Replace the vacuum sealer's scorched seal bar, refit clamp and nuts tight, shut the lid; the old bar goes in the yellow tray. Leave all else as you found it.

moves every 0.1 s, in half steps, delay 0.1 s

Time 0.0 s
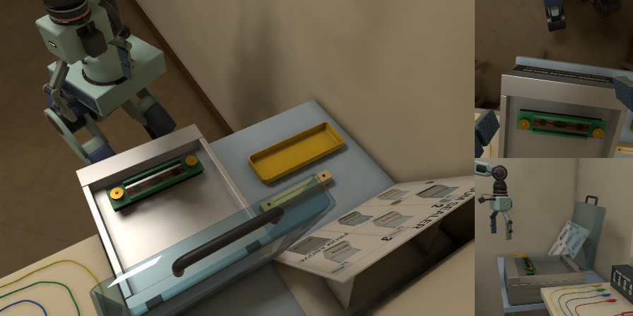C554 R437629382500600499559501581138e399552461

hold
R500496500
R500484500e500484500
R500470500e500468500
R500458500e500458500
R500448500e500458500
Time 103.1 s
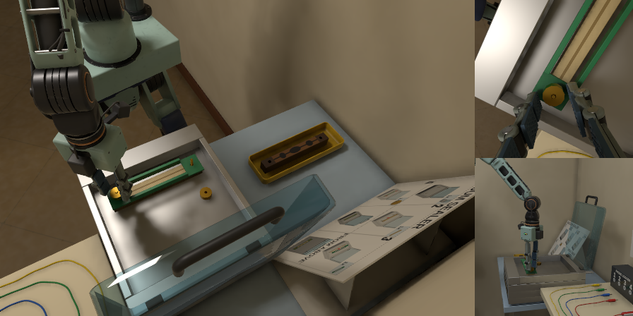C554 R443660347500600500599500487037e432531411

R500500500500382498500
R500500500498380498500
R500500500498382500500
R500500500500382500500e474502494
R500500500500380500500
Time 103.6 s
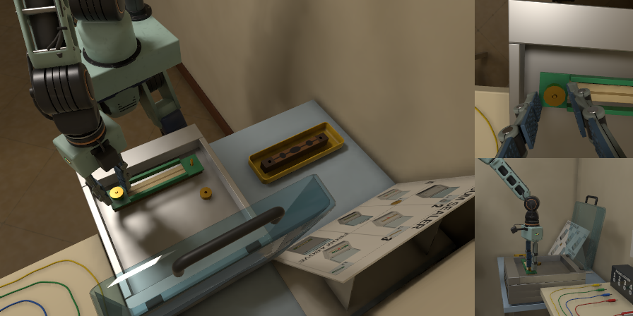C554 R443660347500600500555500583037e427531410

R498500500500380498500
R500500500500382498500
R500500500500382500496
R500500500498382500500
R500500500500396498465
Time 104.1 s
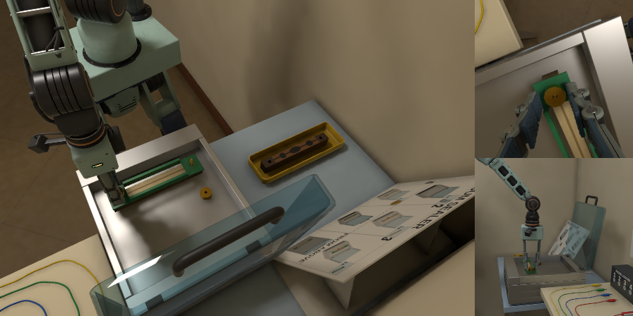C554 R443660347500600500449500586033e420532408

R500500500500480500500
R500502500500570500500
R502502500500612500500
R502502498500620500500
R502502498500620502500
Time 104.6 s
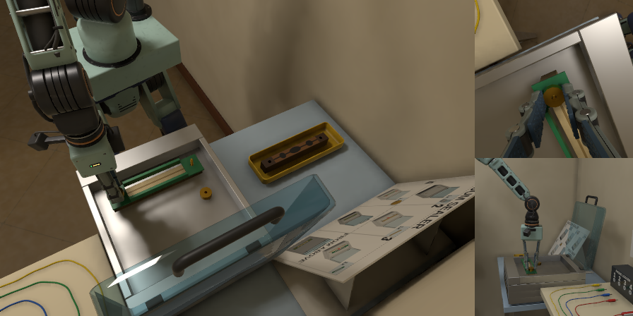C554 R443660347500600500473500596025e421532409

R502502498502622502500
R502502498502620500500
R502502498500618500500
R502502498500620500500
R502502496500620500500
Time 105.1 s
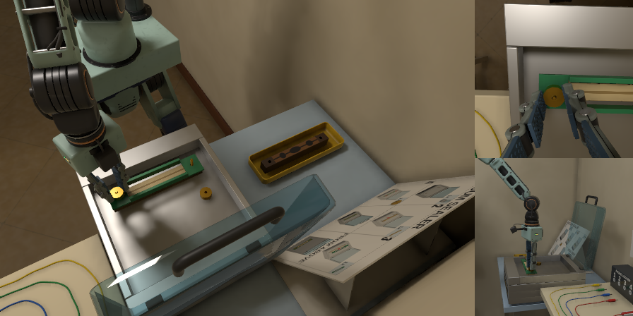C554 R443660347500600500575500566025e427531410

R500502496500620502500
R500502496500620502500
R500502496500618500500e512500499
R500502496500618502500
R500502496500620502500
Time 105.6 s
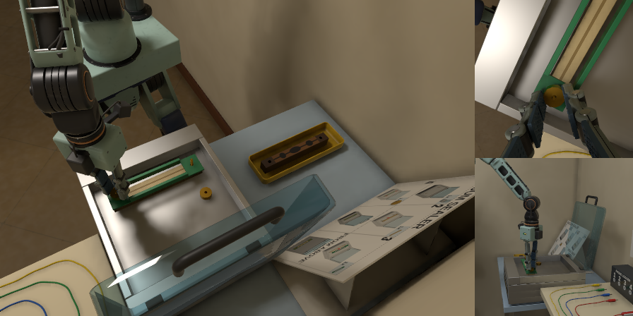C554 R443660347500600500592500461025e432531411

R500502496500620502500
R498502496502620502500
R498502496502620502500
R498502498500620502500
R498502498500620502500
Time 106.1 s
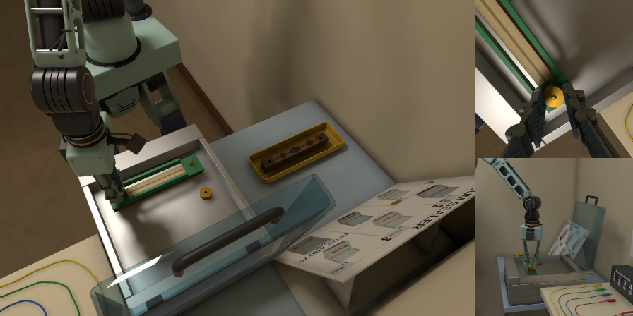C554 R443660347500600500505500400025e437531411

R498502498500620502500
R498502498502620502500
R498502498502620502500
R500502500502612502500
R500502500500570502500e510504503
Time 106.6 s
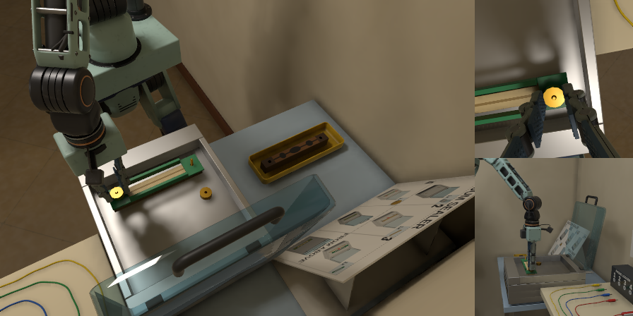C554 R443660347500600500413500451025e444532412

R500502500500526502500
hold
hold
R500502500500450500512
R500502500500400500500
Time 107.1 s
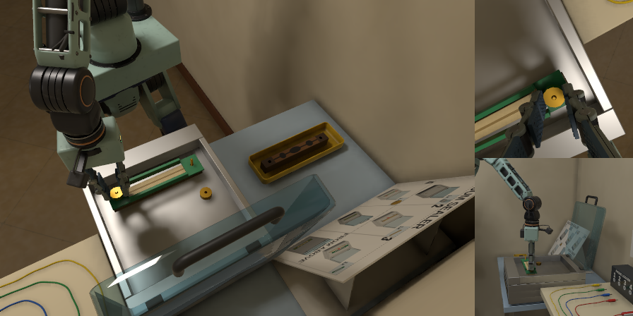C554 R443660347500600500406500467025e445532413

R500502500500380500500
R500500500498380500500
R500500500498380498500
R500500500500382498500
R500498498500380500500
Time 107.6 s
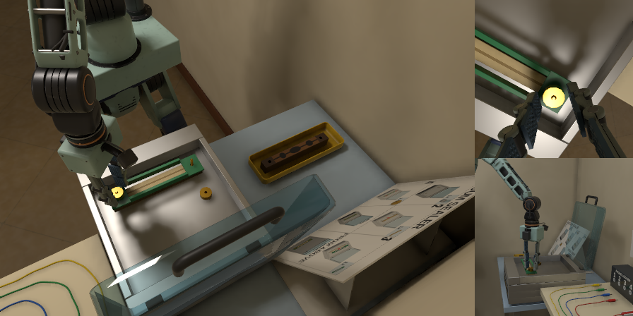C554 R443661347500600500488500401037e439531412

R500498500500382500500
R500500500500382498500
R498500500500382498500
R500500500500382498500
R500500500500380500500
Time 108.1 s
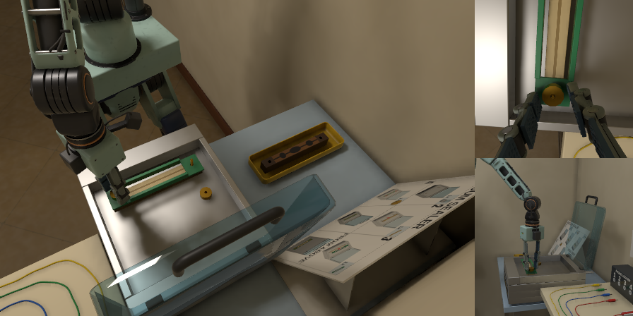C554 R443660347500600500584500445037e434531411

R500500500498380500500
R500500500500382498500
R500500500500382498500
R500502500500380498500e472500494
R500500502500382500500
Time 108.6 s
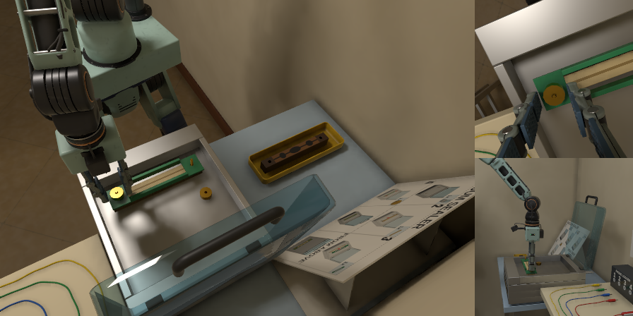C554 R443660347500600500586500551037e429531410

R498500500498380500500
R500500500500382498500
R500500500500380498500
R500500498500380500500
R500500500498380500496
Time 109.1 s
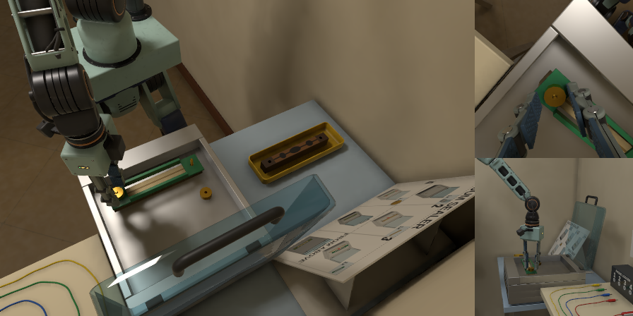C554 R443660347500600500491500600037e423531409

R500500500500380498500
R500500502500398498464
R500500500500482500500
R500500500500570500500
R500500500500612502500
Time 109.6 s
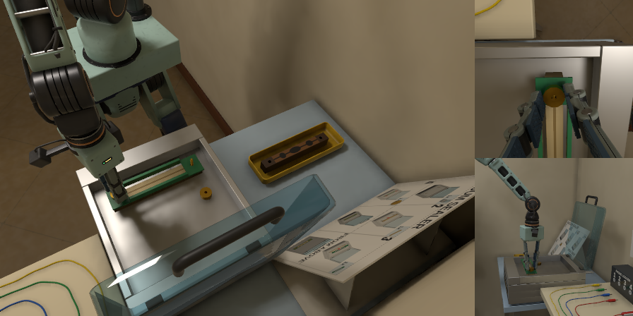C554 R443661347500600500435500576027e418532408

R502500498500620502500
R502500498500620502500
R502500498500618500500
R502500498502620500500
R502500498502620500500
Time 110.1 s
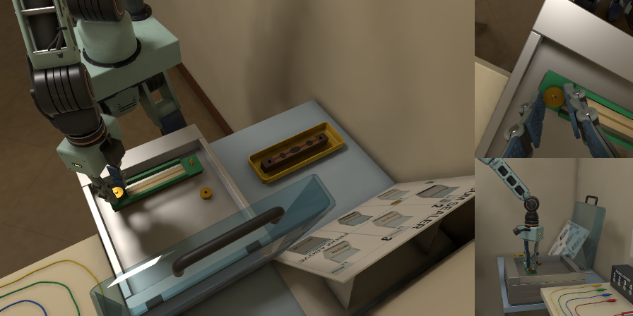C554 R443661347500600500539500592026e425531409

R502500498500620500500
R500500496500620500500
R500500496500620500500e512500501
R500500496500618500500
R500500496500618502500
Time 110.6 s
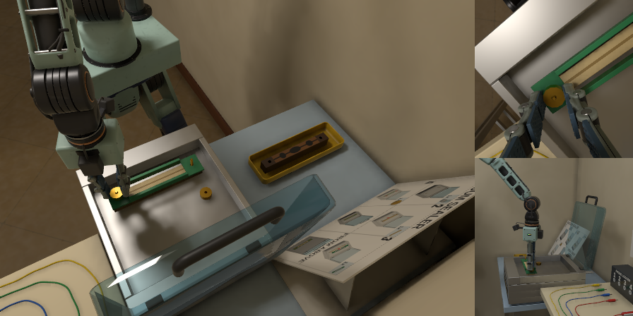C554 R443661347500600500600500505026e430531410

R500502496500620502500
R500500496500620502500
R500500496500620502500
R500502498500620502500
R498502498500620502500
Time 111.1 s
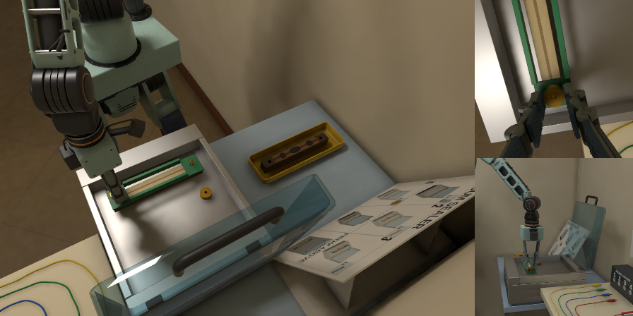C554 R443661347501600500548500412026e435531411

R498502498502620502500
R498502498502620502500
R498502498502618502500
R500502498502618502500
R500502498502620502500
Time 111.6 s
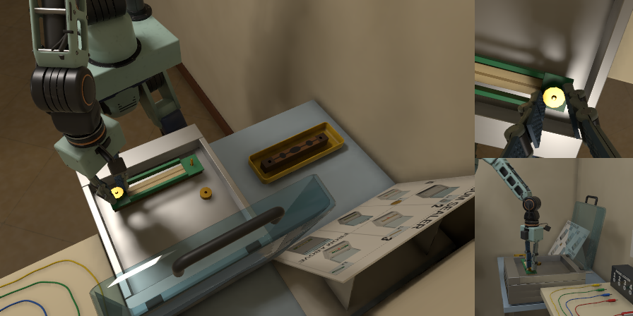C554 R443661347500600500442500419026e441532412

R500502498502612500500e518504501
R500502500500570500500
R500502500500526500500
hold
hold
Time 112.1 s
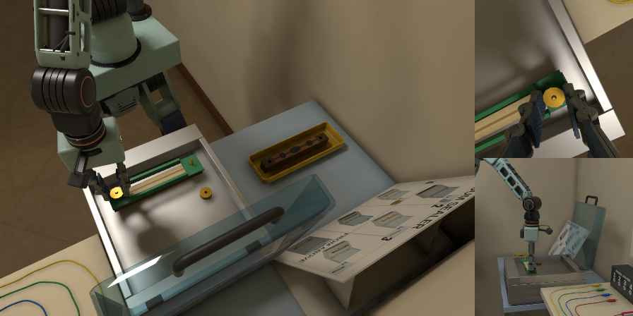C554 R443661347500600500404500471026e445532413

R500500500500450500510
R500500500500400500500
R500500500500380498500
R500498500500380498500
R498498500498382500500
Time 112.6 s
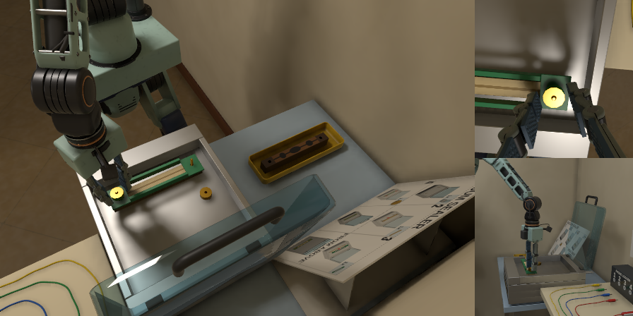C554 R443661347500600500446500416037e442532412

R500500500498382500500
R500500500500380498500
R500500500500382498500
R500500500500380500500
R500500500500380500500
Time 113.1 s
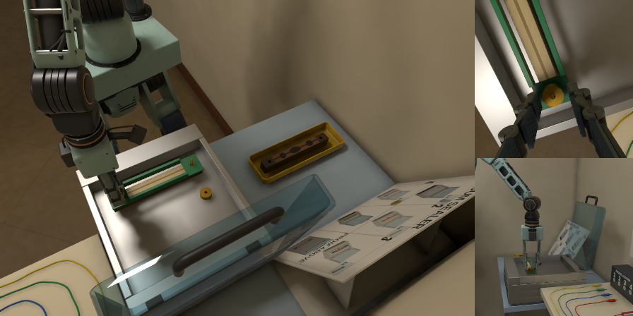C554 R443661347500600500552500414037e436531411

R500500498500382498500
R500500500500382498500
R500500500500380498500
R500500500500380500500
R500500500498380500500e474500496
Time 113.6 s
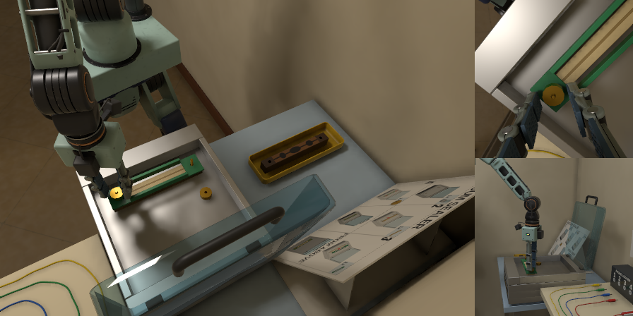C554 R443660347500600500600500509037e431531410

R500500502500382498500
R498500500500382498500
R500500500500382500500
R500500500498380500500
R500500500500380498500
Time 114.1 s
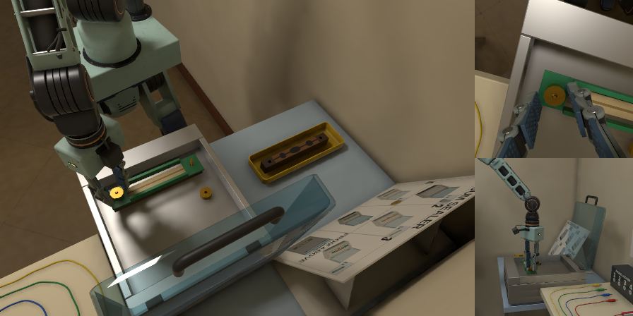C554 R443660347500600500535500594037e425531409

R500500500500382498500
R500500500500382500496
R500502502498382500500
R500502500500398498466
R500500500500480500500
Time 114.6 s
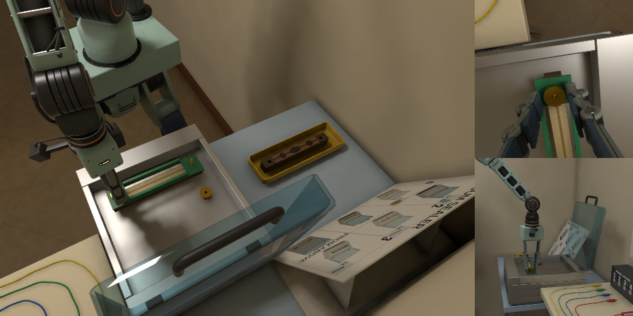C554 R443661347500600500432500574031e419532408

R500500498500568500500
R500500500500612500500
R500500498500620500500
R502500498500620502500
R502500498502620502500
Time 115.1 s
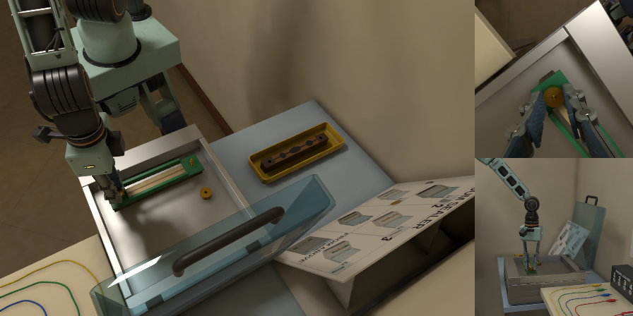C554 R443661347500600500495500600025e422531409

R502500498502622502500
R500500498500620500500
R500500498500618500500
R500500498500618500500
R500500496500618502500e514500501
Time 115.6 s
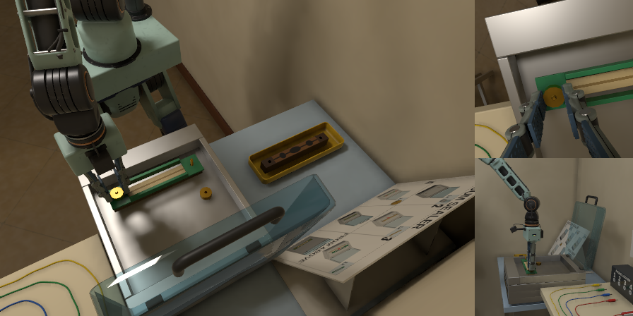C554 R443661347500600500588500548025e428531410

R500500496500622502500
R500500496500620502500
R500500496500620502500
R500500496500620502500
R500500498500620502500
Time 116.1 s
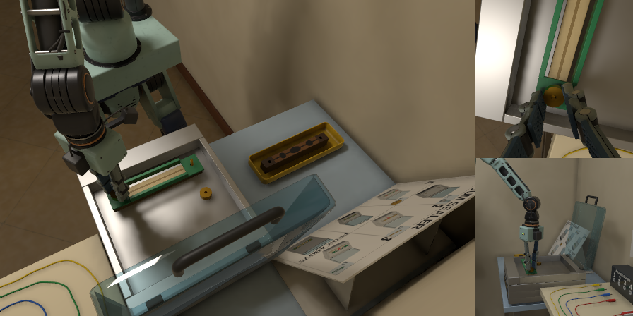C554 R443661347500600500581500442025e433531411

R500500498500620502500
R500500498502618502500
R500500498502618502500
R500502498502620502500
R500502498502620502500
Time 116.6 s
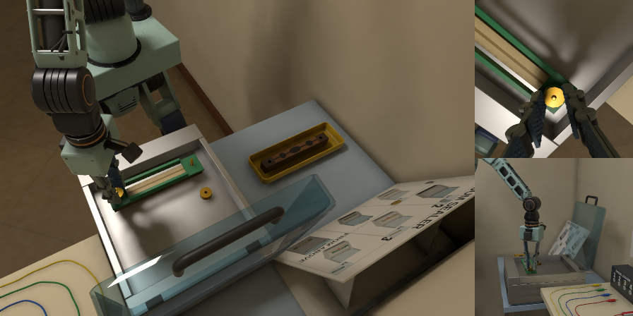C554 R443661347500600500482500402025e439531412

R500502498502618502500
R500502498500620502500
R500502498500612502500
R500502498500568500500
R500500498500524500500
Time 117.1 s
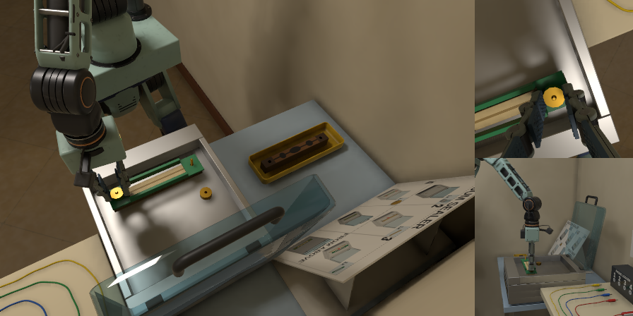C554 R443661347500600500406500466025e446533413

hold
hold
R500500500500450500512e482496497
R500500500500400500500
R500498500500382500500
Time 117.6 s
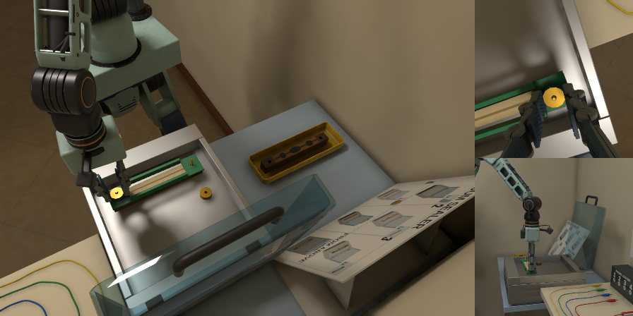C554 R443661347500600500415500448029e445532413

R500498500500380500500
R500498500500380498500
R500500500500380498500
R500500502498382498500
R500500502498382498500
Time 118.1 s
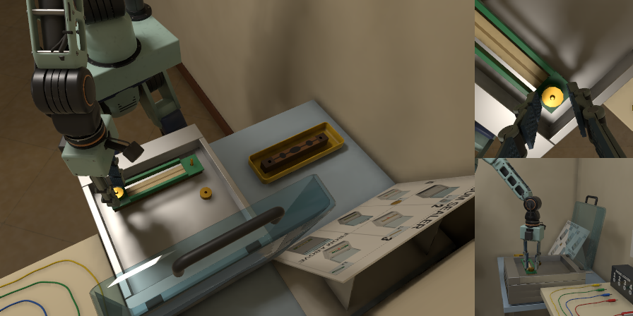C554 R443661347500600500510500400037e439531411

R500500500500380500500
R500500498500380500500
R500500500500380498500
R498500500500380498500
R500500500500380500500
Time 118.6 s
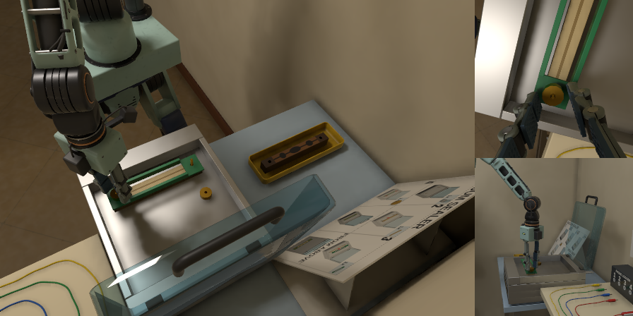C554 R443660347500600500594500465037e433531411

R500500500500380500500
R500500500500380498500
R500500500500382498500
R500500500498382500500e474502496
R500500500498382500500
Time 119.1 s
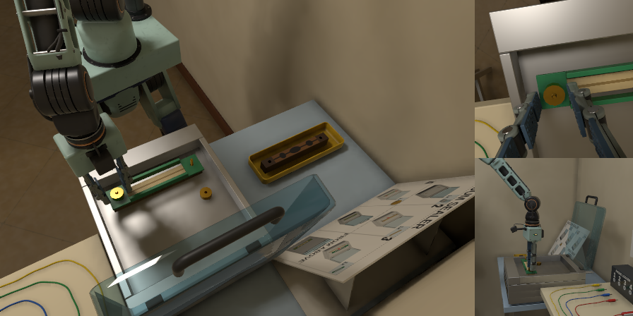C554 R443660347500600500572500569037e428531410

R498500500500382498500
R500500500500382498500
R500500500500382500500
R500500502500382500496
R500502500500380500500
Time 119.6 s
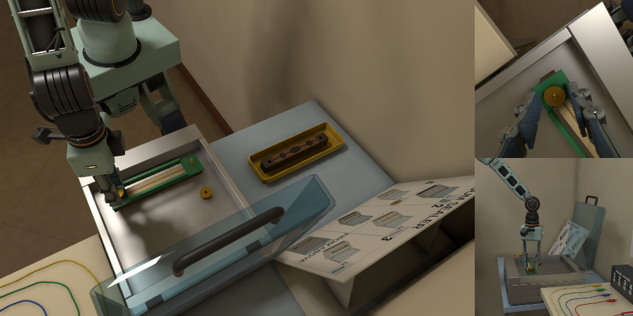C554 R443660347500600500469500595037e422532408

R500502500500388498500
R500500500500430498500
hold
hold
hold
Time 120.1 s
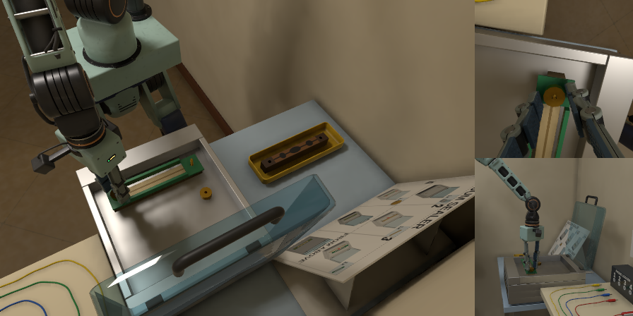C554 R443661347500600500418500557033e417532407

hold
hold
R500500500500544500467
R500502500500590502500
R502500500500608502500
